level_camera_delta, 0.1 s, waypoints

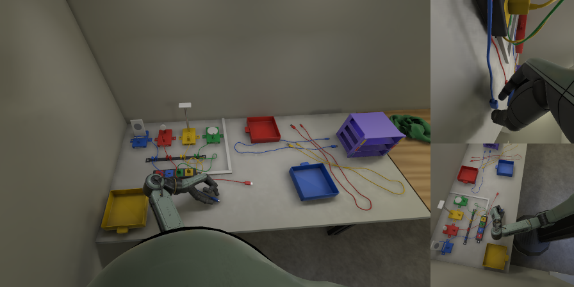R -9 821 360, 71 58 -40, 52 -5 85, 12, tips 20 35 148, 21 78 151, 8 52 90, -13 48 80. Base. Head -17 51. Camera 848, 0 78 62, 100 0 0

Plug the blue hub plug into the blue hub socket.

R498512500498493497499t500499501i500500499m501500500r500500501 B500500500 E501500
